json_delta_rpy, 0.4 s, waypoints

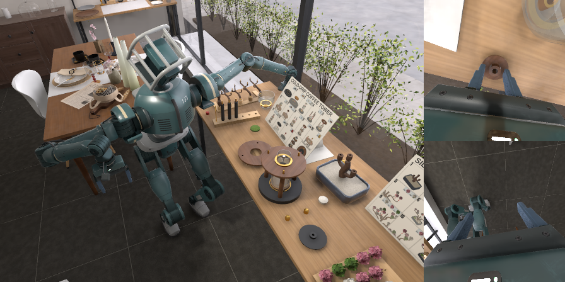R 268 -370 216, 0 0 -100, -12 -99 0, 97. L 112 788 31, 0 0 -100, -99 16 0, 40. Base. Camera 1115 -431 1053, -64 40 -66, 58 81 -7

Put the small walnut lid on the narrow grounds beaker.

{"right": {"position": {"x": -0.1, "y": 0.0, "z": 0.0}}, "left": {"position": {"x": 0.4, "y": 0.0, "z": -5.2}, "rotation": {"roll": 0.1, "pitch": 0.0, "yaw": 0.0}}}
